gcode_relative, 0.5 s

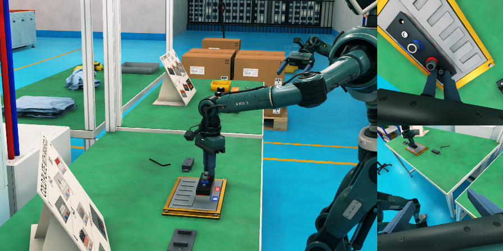R 365 -287 270, 29 77 -57, 94 -35 0, 110. L 436 535 71, -1 -1 -100, 77 -64 0, 15. Base. Camera -86 1964 626, 37 -89 -26, -92 -39 2

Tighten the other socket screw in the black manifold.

T2 G91 G1 X6.7 Y-1.4 Z0.3 A0.5 B0.1 C58.6 S14.8
